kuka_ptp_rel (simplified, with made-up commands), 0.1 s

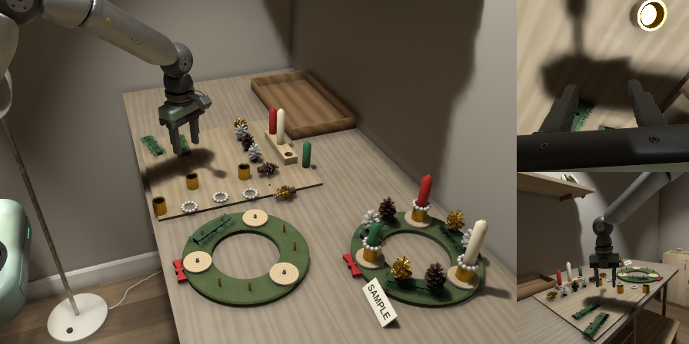R joints -27 33 -3 96 1 51 80, 530 232 967, 0 -1 -100, -83 -56 0, 54. Torso joints 539. Camera 387 -767 1572, 26 78 -57, 94 -33 -1

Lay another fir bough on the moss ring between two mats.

PTP_REL {A1 -3.20, A2 1.92, A3 -1.64, A4 -2.87, A5 1.21, A6 1.16, A7 8.75}
